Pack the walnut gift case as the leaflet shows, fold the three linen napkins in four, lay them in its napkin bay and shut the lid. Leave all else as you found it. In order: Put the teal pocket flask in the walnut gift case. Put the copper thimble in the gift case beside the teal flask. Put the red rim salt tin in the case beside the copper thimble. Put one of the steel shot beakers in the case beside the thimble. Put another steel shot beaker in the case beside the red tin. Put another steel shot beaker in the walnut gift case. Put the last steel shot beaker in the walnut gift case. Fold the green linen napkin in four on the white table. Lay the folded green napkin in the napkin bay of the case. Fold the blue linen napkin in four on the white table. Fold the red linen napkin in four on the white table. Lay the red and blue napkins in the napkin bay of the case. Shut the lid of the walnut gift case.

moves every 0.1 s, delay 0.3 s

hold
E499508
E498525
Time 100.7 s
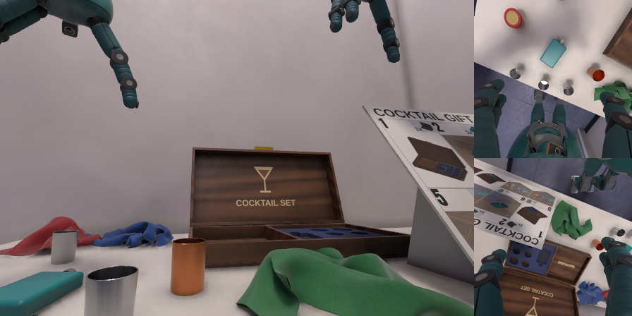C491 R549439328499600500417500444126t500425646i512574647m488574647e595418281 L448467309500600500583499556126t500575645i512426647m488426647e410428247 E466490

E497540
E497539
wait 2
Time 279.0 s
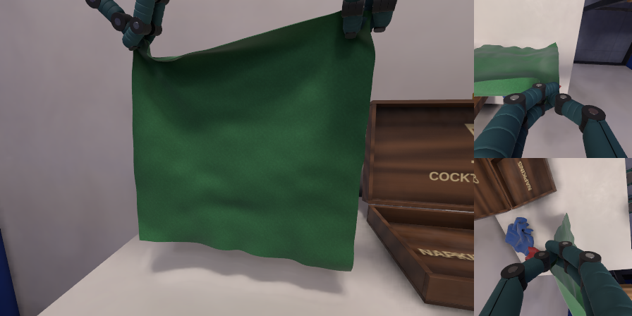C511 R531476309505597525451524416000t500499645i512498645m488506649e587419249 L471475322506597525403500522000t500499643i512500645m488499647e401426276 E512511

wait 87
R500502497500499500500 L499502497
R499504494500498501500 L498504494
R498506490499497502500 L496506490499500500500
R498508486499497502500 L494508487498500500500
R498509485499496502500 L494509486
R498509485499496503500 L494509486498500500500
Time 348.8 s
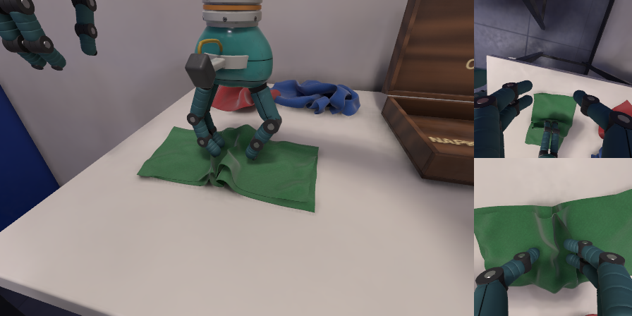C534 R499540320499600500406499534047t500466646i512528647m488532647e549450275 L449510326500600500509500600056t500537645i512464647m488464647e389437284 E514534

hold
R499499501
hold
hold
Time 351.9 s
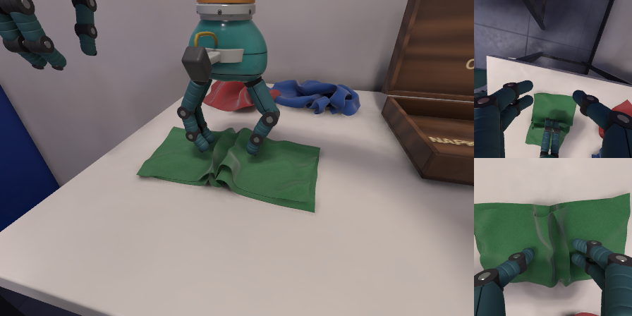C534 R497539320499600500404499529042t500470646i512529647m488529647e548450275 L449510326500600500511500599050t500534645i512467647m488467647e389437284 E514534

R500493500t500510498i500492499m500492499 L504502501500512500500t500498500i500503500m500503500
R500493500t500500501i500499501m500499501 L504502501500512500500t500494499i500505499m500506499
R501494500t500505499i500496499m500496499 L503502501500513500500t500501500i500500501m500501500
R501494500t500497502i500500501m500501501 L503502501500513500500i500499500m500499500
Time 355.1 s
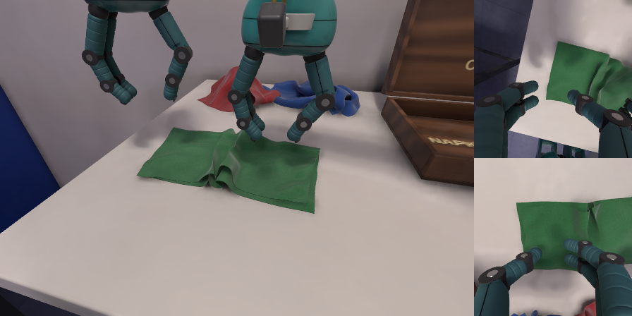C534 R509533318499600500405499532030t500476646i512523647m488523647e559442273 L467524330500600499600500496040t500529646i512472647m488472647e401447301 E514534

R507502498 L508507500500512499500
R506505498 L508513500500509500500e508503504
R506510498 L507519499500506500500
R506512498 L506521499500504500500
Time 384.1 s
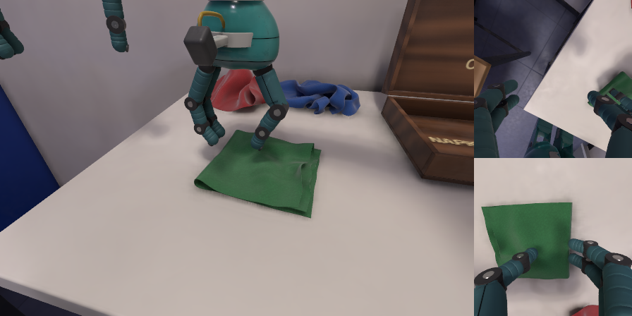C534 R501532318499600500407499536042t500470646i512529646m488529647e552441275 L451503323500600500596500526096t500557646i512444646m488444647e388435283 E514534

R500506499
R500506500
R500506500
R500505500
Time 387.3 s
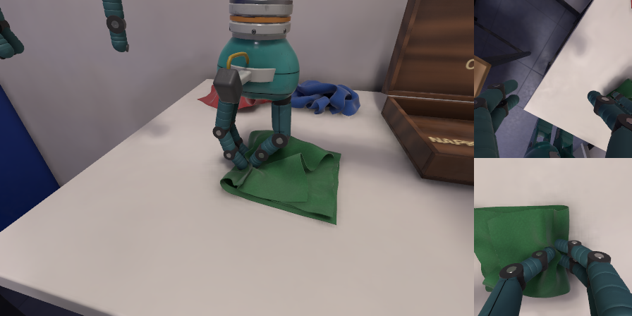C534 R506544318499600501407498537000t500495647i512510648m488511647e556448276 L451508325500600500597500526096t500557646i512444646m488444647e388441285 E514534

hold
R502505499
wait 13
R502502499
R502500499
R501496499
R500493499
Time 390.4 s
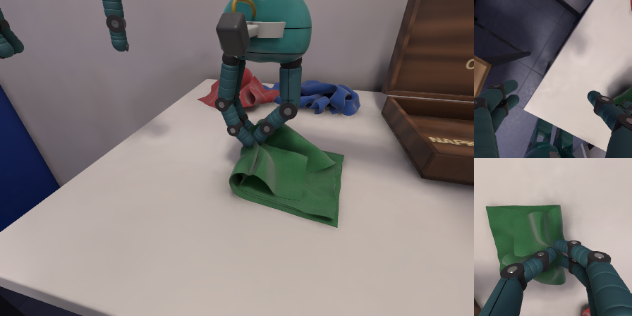C534 R506532315499600500407499537000t500498645i512509647m488510646e557440273 L451507323500600500597500526096t500557646i512444646m488444647e388440284 E514534

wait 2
R499502501
R498505501
R497507501
R497508501
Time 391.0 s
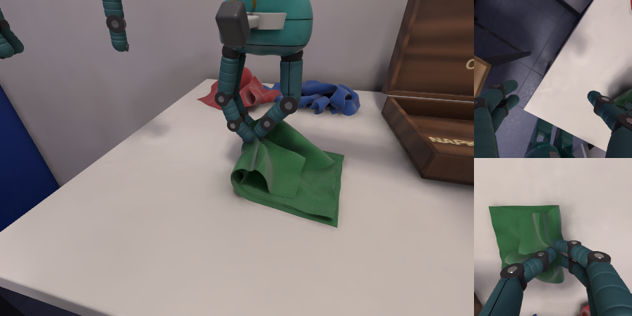C534 R506531315499600500407499537000t500498645i512509647m488510646e558440273 L451507323500600500597500526096t500557646i512444646m488444647e388440284 E514534

R497509501
R497509501
R497509502
R497508502
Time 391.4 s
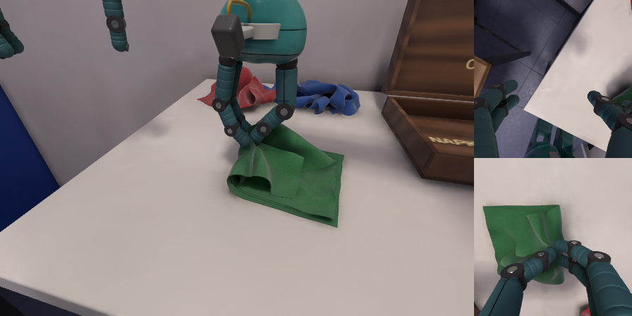C534 R505534316499600500407499537000t500498645i512509647m488510646e556442274 L451507323500600500597500526096t500557646i512444646m488444647e388440284 E514534

R497508501
R498508501
R499507500e495502500
R499506500
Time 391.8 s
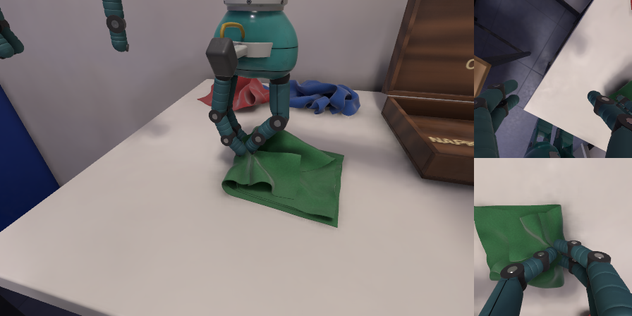C534 R504538317499600500407499537000t500498645i512509647m488510646e554445274 L451507323500600500597500526096t500557646i512444646m488444647e388440284 E514534

R499505500
R499506500
hold
hold
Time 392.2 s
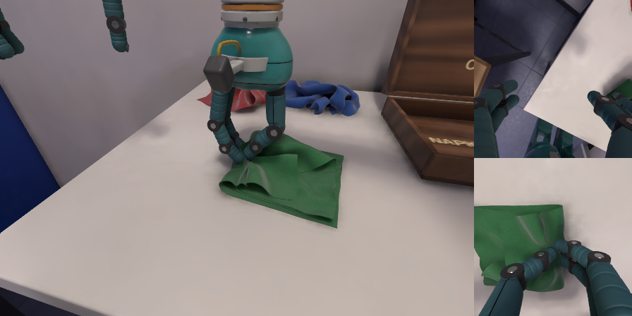C534 R500542320499600500408499539000t500498645i512509647m488510646e548448276 L447509327500600500597500524096t500557646i512444646m488444647e384441289 E514534

hold
R501502499t500517490i500487494m500488495
R502503499t500485505i500515504m500516505
R502504499t500449505i500547504m500543505
R502504499t500440503i500557501m500552502
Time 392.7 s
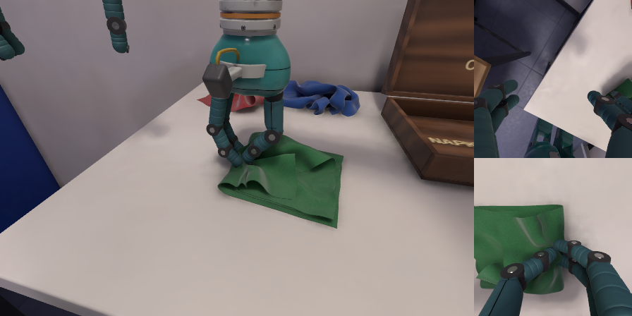C534 R500543320499600500408499539000t500497645i512509647m488510646e548449276 L447509327500600500597500524096t500557646i512444646m488444647e384441289 E514534

R503504499t500445495i500552496m500545496
R504505498t500458489i500528493m500527494
R504503498t500470488i500511496m500513496
R504501498t500481490i500503499
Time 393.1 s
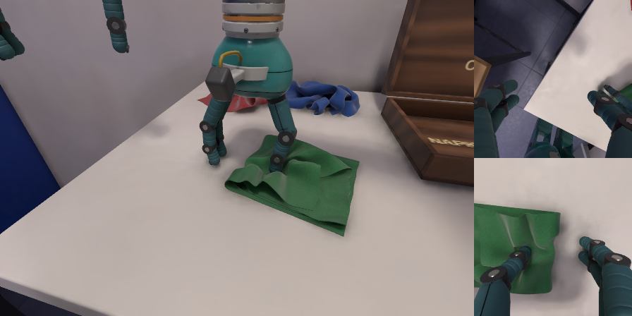C534 R500544319500600500408500539100t500443650i512561650m488558650e549449276 L447509327500600500597500524096t500557646i512444646m488444647e384441289 E514534

R503500499t500502501
R503500499t500511505i500499500
R503500499t500512506
R504500499t500507503
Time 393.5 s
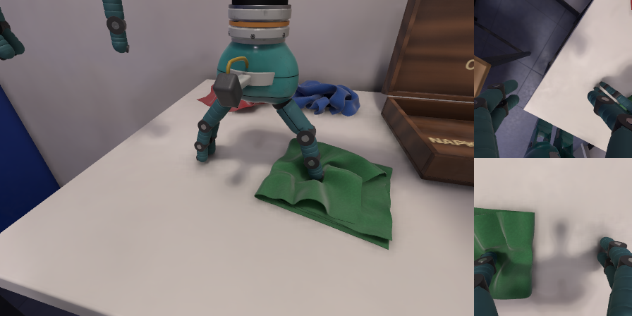C535 R508543317500600500407500537126t500415639i512572646m488571646e558447276 L453507324500600500597500526096t500557646i512444646m488444647e391439285 E514534

R503500498
R503500498
R503500499
R503500499
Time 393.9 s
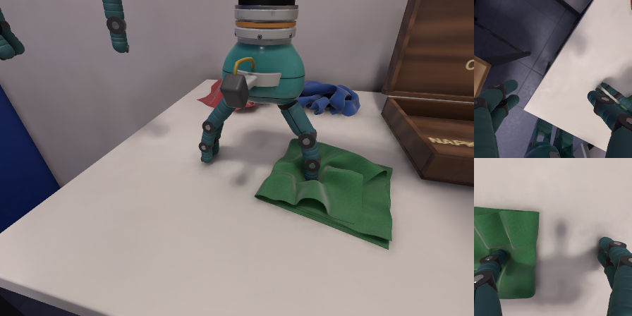C534 R503545318499600500408499539126t500427645i512571646m488571646e552448276 L447509327500600500597500524096t500557646i512444646m488444647e384441289 E514534

R503501499
R503501499
R504500499
R504500498
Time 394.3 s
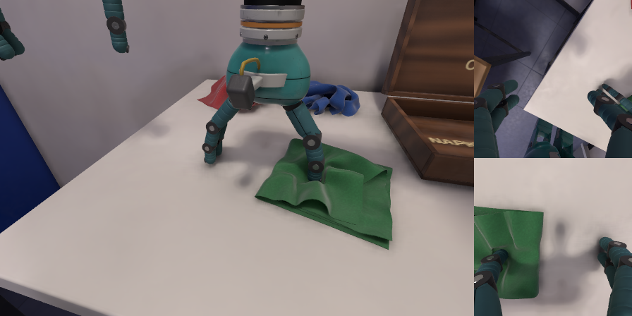C534 R505545318499600500408499539126t500428645i512571646m488571646e553448276 L447509327500600500597500524096t500557646i512444646m488444647e384441289 E514534

R503500499
R503500499
R503501498
R503501498
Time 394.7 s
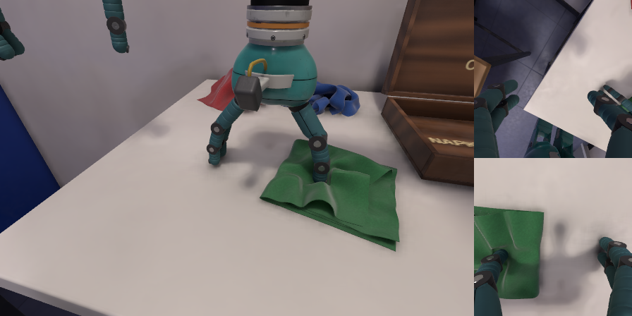C534 R506545317500600500408499539126t500428645i512571646m488571646e554447276 L447509327500600500597500524096t500557646i512444646m488444647e384441289 E514534

R503500499
R504500499
R504500499
R503500499
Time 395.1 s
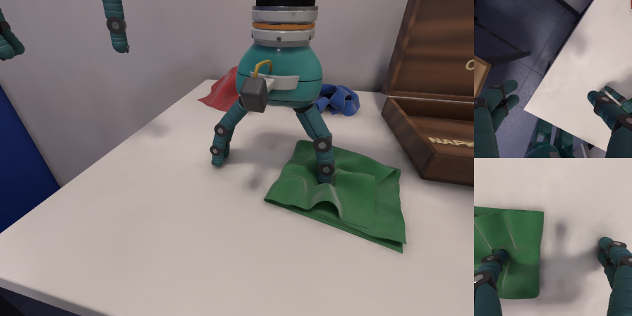C534 R507545316500600500408500539126t500428645i512571646m488571646e555447275 L447509327500600500597500524096t500557646i512444646m488444647e384441289 E514534

R503501499
R503501499
R503501498
R503500498
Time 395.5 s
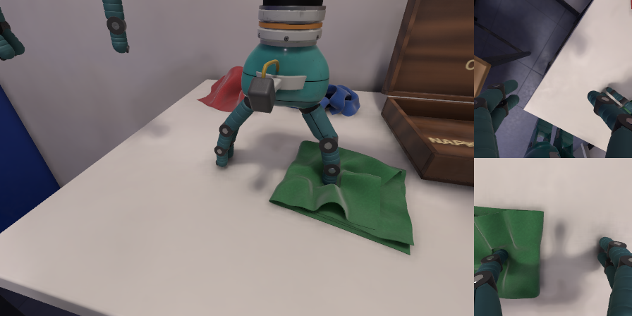C534 R509545316500600500408500539126t500428645i512571646m488571646e557446275 L447509327500600500597500524096t500557646i512444646m488444647e384441289 E514534

R503500499e500496500
R504501499t500500501
R504501499
R504500499
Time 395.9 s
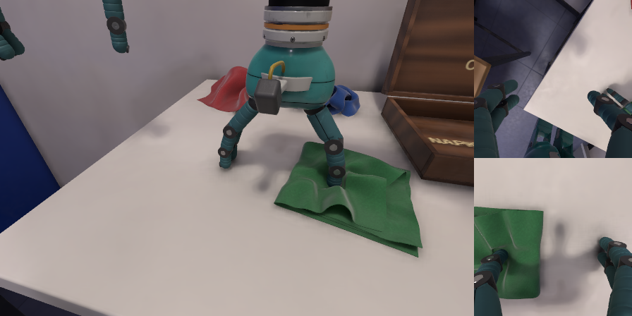C534 R510545315500600500408500539126t500428645i512571646m488571646e557445275 L447509327500600500597500524096t500557646i512444646m488444647e384441289 E514534

R503501499
R503501498
R503501498
R503501499t500501500
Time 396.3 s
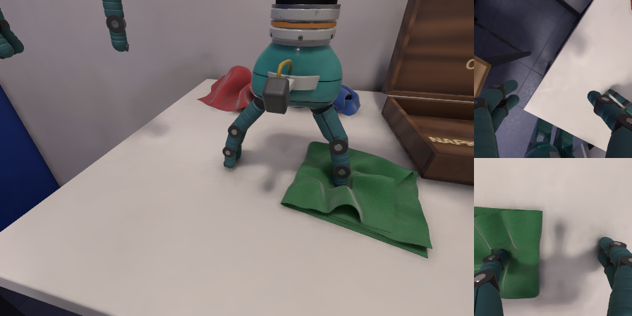C534 R516543312500600500407500537126t500428646i512571646m488571646e563443273 L451507323500600500597500526096t500557646i512444646m488444647e388440284 E514534

R504501499
R504501499
R504501499
R503501499500500500500t500500499
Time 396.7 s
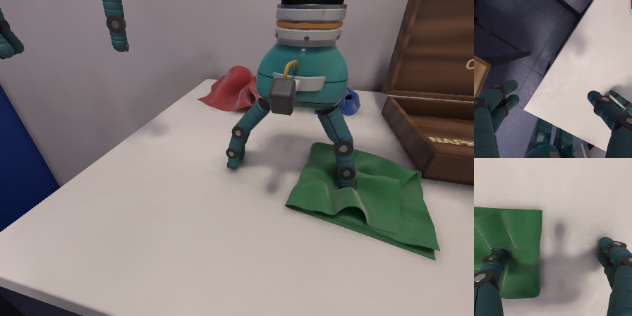C534 R517543311500600500407500537126t500428646i512571646m488571646e564443273 L451507323500600500597500526096t500557646i512444646m488444647e388440284 E514534

R503501499
R503501499
Rt500499500
hold
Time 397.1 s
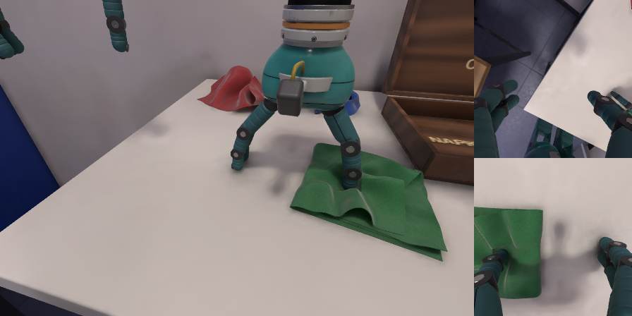C534 R518544311500600500407500537125t500429645i512571646m488571646e565443273 L451507323500600500597500526096t500557646i512444646m488444647e388440284 E514534

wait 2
R501497500
R501493500500499501500
R501488501500498501500
R501484501500498500500
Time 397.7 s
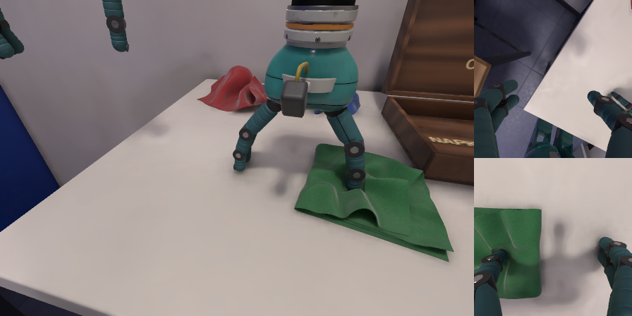C534 R519544311500600500407500537126t500428645i512571646m488571646e566442272 L451507323500600500597500526096t500557646i512444646m488444647e388440284 E514534

R501486501500498500500
R500491500
R500496500
hold
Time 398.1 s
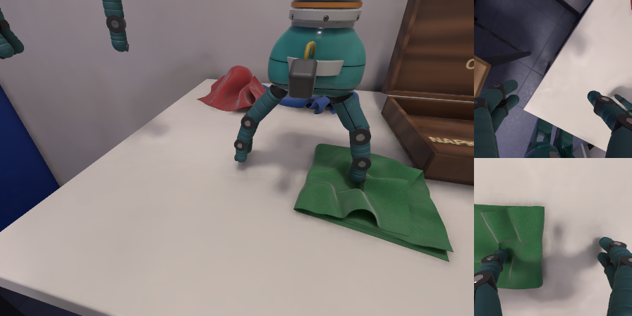C534 R519538311500600500406500535126t500428645i512571646m488571646e568439271 L451507323500600500597500526096t500557646i512444646m488444647e388440284 E514534

hold
hold
R501499501500499500500t500509500i500491500m500491500
R502498501500497500500t500513500i500487500m500487500
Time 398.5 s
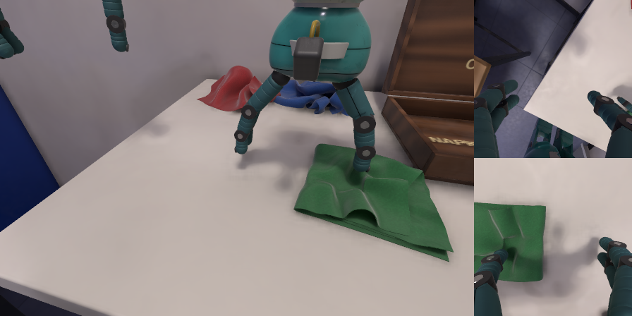C534 R519536311499600500406499534126t500428645i512571646m488571646e568439271 L451507323500600500597500526096t500557646i512444646m488444647e388440284 E514534

R502498502500496500500t500511500i500488500m500488500
R502498502500496500500t500507500i500488500m500488500e500498499
R502498502500496500500t500505500i500488500m500488500
R502497502500495500500t500505500i500488500m500488500
R503498502500495500500t500506500i500495500m500490500
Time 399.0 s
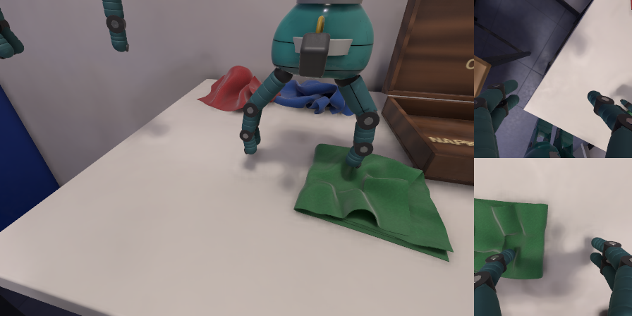C534 R520536312499600500405499530101t500440646i512558646m488558647e569439271 L451507323500600500597500526096t500557646i512444646m488444647e388440284 E514534

R503497503500495500500t500508500i500495500m500495500
R503497502500496500500t500509500i500496500m500497500
R503498502500496500500t500503500i500499500m500499500
R503498502500495500500t500504500i500494500m500493500
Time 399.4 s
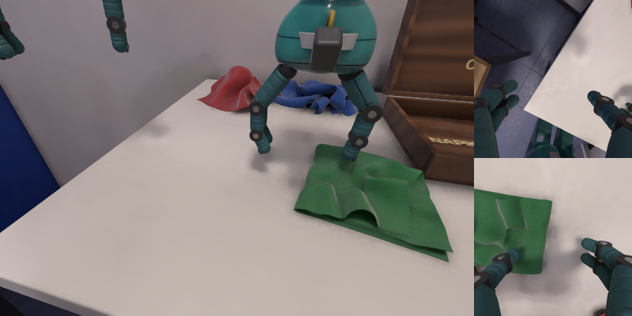C534 R517536315499600500403499526082t500447646i512546646m488544647e565440272 L447509327500600500597500524096t500557646i512444646m488444647e384441289 E514534

R503498502500495500500t500501500i500498500m500499500
R502497503500496500500t500504500i500499500
R502498503500496500500t500505500i500497500m500498500
R502498502500495500500t500513499i500491499m500491499
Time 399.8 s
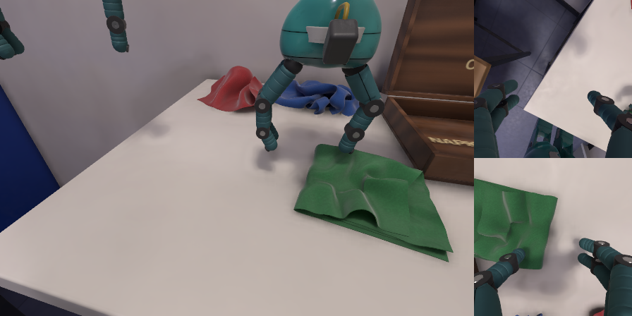C534 R519535316499600500402499519071t500453646i512542647m488540647e566440272 L447509327500600500597500524096t500557646i512444646m488444647e384441289 E514534

R503499502500495500500t500501500i500501500m500501500
R503499502500496500500
R502499502500496500500t500495500
R502499502500495500500
